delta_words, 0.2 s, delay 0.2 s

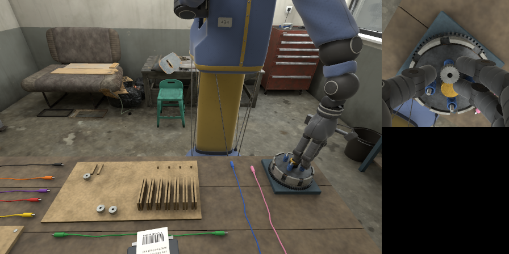R 402 465 490, 0 100 -1, -82 0 -57, 22, tips 0 -23 177, 15 22 178, -15 21 178. Base. Camera 579, 1 57 82, 100 -1 0

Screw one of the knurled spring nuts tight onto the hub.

R left 3 up 1 ccw 39 close 1t500501500i500500499m500500500 B500500500
